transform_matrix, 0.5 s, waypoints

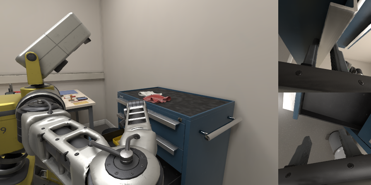R 348 -269 266, 18 1 -98, 83 54 15, 56. L 232 213 97, 85 -53 -2, 2 -1 100, 24. Base. Camera 79 -626 614, 55 81 -20, 83 -56 0
right matrix: -0.536 0.826 0.175 0.348 0.840 0.542 0.012 -0.269 -0.085 0.154 -0.984 0.266; gripper: 0.056
left matrix: 0.531 0.021 0.847 0.232 0.847 -0.006 -0.531 0.213 -0.006 1.000 -0.021 0.097; gripper: 0.024
base: 0.000 0.000 0.000

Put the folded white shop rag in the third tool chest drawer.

right matrix: -0.535 0.826 0.175 0.348 0.840 0.542 0.012 -0.269 -0.085 0.153 -0.984 0.265
left matrix: 0.531 0.030 0.847 0.235 0.847 -0.015 -0.531 0.214 -0.003 0.999 -0.033 0.096; gripper: 0.052
